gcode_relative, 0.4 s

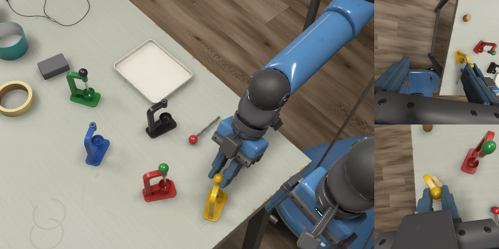R 524 -205 111, 53 1 -85, 2 -100 0, 20. L 577 -3 296, 18 -20 -96, -8 -98 19, 94. Camera 899 84 1076, -37 -38 -85, -71 70 -1

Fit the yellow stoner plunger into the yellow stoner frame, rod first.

T1 G91 G1 X0.5 Y0.0 Z-1.0 A0.0 B0.0 C0.0 S46.0
